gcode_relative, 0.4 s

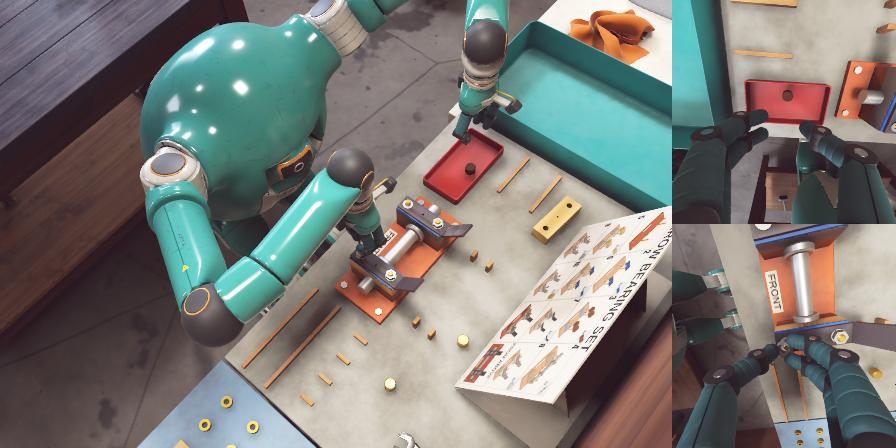R 390 -79 126, -1 1 -100, 99 -16 -1, 6, tips 0 -14 145, 12 11 146, -12 7 146. L 420 238 142, -1 0 -100, -2 -100 0, 34, tips 0 26 145, 12 -25 146, -12 -25 147. Base. Camera 816 -483 1209, -39 32 -86, 76 64 -11

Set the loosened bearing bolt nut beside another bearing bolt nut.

T1 G91 G1 X-0.5 Y-6.2 Z-10.4 A-0.3 B-0.1 C-4.6 S0.0
T1 M100 (thumb) 0.0 -3.8 1.9
T1 M100 (index) 0.0 2.7 1.7
T1 M100 (middle) 0.0 2.7 1.8
T2 G91 G1 X0.0 Y0.0 Z0.0 A0.0 B0.0 C0.0 S33.6
